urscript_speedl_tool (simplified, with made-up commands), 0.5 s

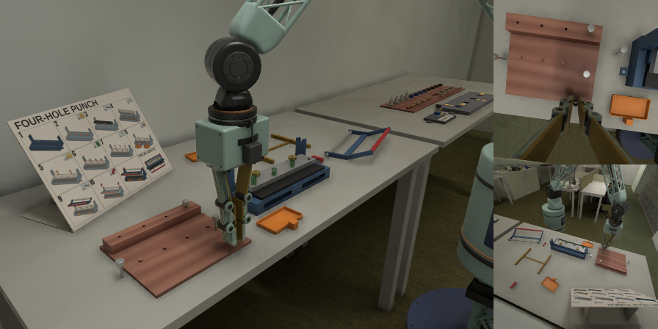R -28 439 690, 0 100 0, 70 0 71, 13. Base. Camera 486, 0 39 92, 100 0 0

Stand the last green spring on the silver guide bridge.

speedl(in_tool([0.037, 0.133, -0.071, 0.00, 0.00, 0.00]), a=5)
rq_move(239)
set_base([0.000, 0.000, 0.000])
